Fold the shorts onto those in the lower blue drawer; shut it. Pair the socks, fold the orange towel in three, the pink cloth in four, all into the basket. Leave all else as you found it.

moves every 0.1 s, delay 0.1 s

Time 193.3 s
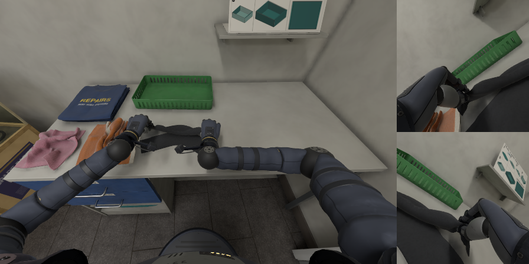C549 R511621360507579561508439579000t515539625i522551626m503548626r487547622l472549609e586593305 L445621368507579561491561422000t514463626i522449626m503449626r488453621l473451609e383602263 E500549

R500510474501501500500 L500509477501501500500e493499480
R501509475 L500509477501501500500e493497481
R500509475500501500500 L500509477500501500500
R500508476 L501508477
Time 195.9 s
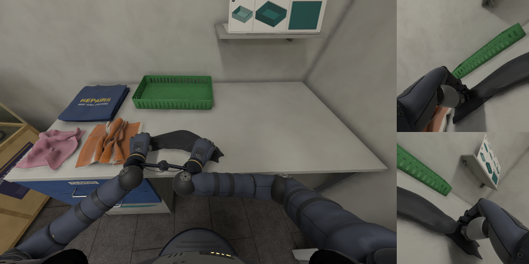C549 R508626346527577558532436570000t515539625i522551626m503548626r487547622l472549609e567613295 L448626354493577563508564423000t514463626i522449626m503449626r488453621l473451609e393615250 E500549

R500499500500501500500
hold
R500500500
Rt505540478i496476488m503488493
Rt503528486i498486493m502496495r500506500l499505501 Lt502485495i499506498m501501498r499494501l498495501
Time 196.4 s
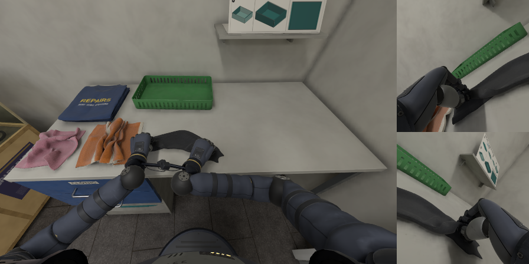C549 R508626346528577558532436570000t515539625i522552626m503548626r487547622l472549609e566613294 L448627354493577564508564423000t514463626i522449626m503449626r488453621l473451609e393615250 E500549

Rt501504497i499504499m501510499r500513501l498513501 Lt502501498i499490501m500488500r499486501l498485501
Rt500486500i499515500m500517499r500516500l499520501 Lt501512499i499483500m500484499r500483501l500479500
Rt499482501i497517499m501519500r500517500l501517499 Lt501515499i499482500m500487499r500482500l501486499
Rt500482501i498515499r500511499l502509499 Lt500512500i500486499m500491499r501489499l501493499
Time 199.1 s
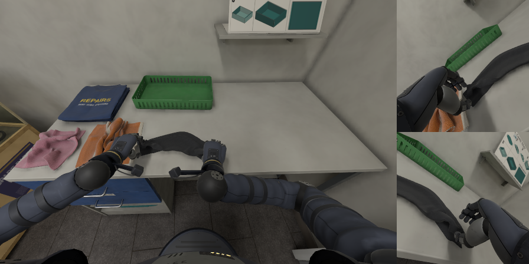C549 R514616332504593537511463592032t515523624i521570625m504570625r487570621l473572609e585611290 L440616339504593537488538408031t515476624i521430625m504430625r488430621l472428609e369583251 E500549

R517482507494495500500 L492482503493506501500
R517482508495495500500 L493483504494506501500
R516483509495495500500 L493483504495506501500
R516484510495496500500 L493483504495506500500
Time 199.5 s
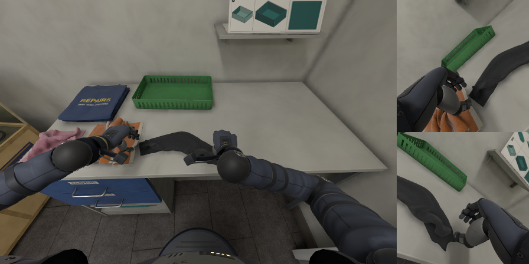C549 R521608335501596528504472596032t515523624i521570625m504570625r487570621l473572609e593605292 L437608340505596527478528406031t515476624i521430625m504430625r488430621l472428609e365572254 E500549

R516484510496497500500 L494484505496506500500
R514486510496497500500 L495486505497505501500
R511489508497498500500 L496490504497503501500
R508493506498499500500 L497493503498502500500
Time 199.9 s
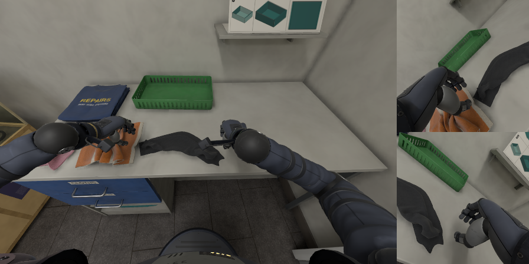C549 R527602339499598522498478598032t515523624i521570625m504570625r487570621l473572609e597601293 L434602342506597522470522407031t515476624i521430625m504430625r488430621l472428609e364568255 E500549

R504496503 L498496502499502500500
R501498501
hold
hold
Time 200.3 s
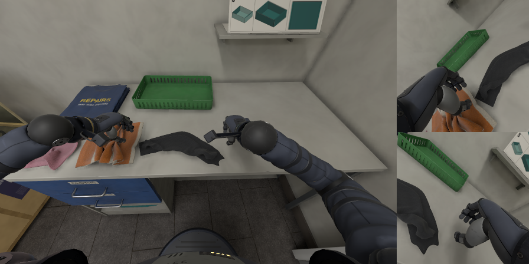C549 R529601340499598521498479598032t515523624i521570625m504570625r487570621l473572609e598600293 L434600343506598520468521407031t515476624i521430625m504430625r488430621l472428609e364567255 E500549

R496500502500497500500t500491500i500509500m500509500r500510500l500509500
R492501504500493500500t500484500i500516500m500517500r500517500l500515500
R489501506499490500500e502495503
R486501508498487500500
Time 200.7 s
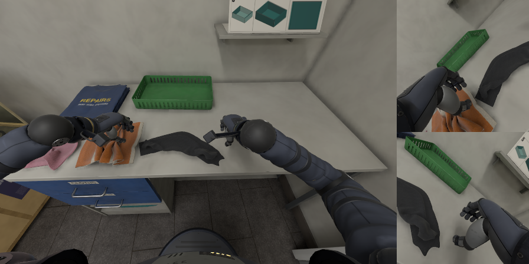C549 R526601341498598520489480597059t515510624i521584625m504584625r487585621l473586610e598599293 L434600343506598520468521407031t515476624i521430625m504430625r488430621l472428609e364567255 E500549

R483501509498485500500l500503500
R482502509499485500500
R481502509499484499500
R481503509498484499500
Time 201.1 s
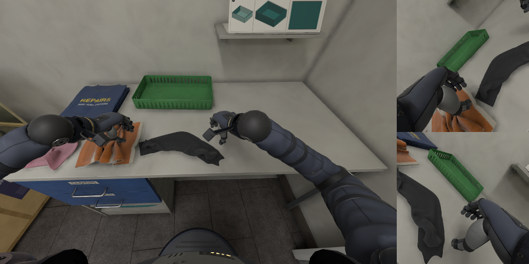C549 R518602345495599516466483592064t515507624i521586625m504587625r487587621l472589609e597597296 L434600343506598520468521407031t515476624i521430625m504430625r488430621l472428609e364567255 E500549

R481504509498484500500
R481504508499484500500
R481504508499484499500
R481505508499484499500
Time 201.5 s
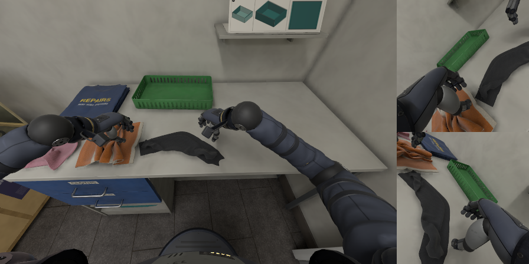C549 R508604350492599511441486580064t515507624i521586625m504587625r487587621l473589609e594596299 L434600343506598520468521407031t515476624i521430625m504430625r488430621l472428609e364567255 E500549

R480506508499484499500
R480506507498484499500
R480506507499485499500
R480507506499485499500
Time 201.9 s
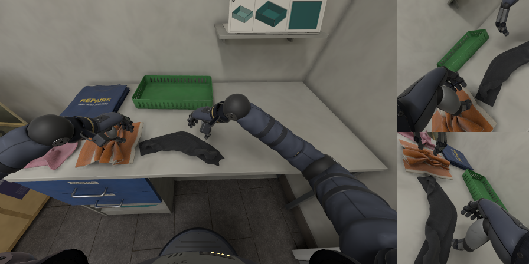C549 R499607353492599507423490563064t515507624i521586625m504587625r487587621l473589609e589594303 L434600343506598520468521407031t515476624i521430625m504430625r488430621l472428609e364567255 E500549

R480507506499484499500
R480507507499484498500
R479509506499484498500
R480511505499484498500
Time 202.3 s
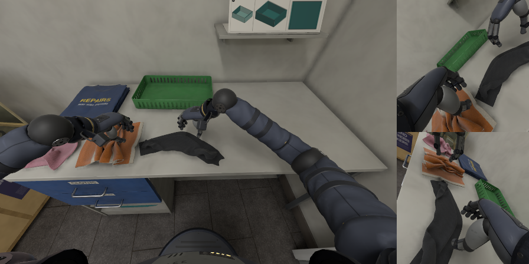C549 R491610355494600504411493545064t515507624i521586625m504587625r487587621l473589609e581592308 L434600343506598520468521407031t515476624i521430625m504430625r488430621l472428609e364567255 E500549

R481514505499484498500
R482518504499485498500
R485524503500487498500
R489528501500489499500
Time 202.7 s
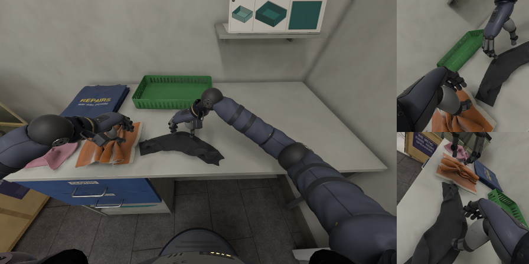C549 R483618357497600501403497524064t515507624i521586625m504587625r487587621l473589609e572592311 L434600343506598520468521407031t515476624i521430625m504430625r488430621l472428609e364567255 E500549

R494526500500493499500
R497520500500497500500
R500511500500499500500
hold
